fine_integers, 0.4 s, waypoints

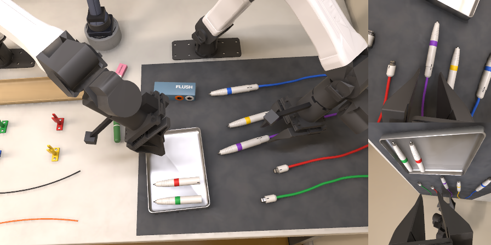R 410 176 121, 16 68 -72, -96 -5 -27, 30. L 360 425 55, 7 -40 -91, -96 -26 4, 38. Camera 672 244 758, -44 -2 -90, 3 100 -4
41049,17628,12121,-18366,15687,4491,2952,35992,42543,5473,22534,-17069,4394,3768

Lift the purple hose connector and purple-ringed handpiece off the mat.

41049,17628,12121,-18366,15687,4491,2951,35991,42615,1467,22631,-16981,4305,3765
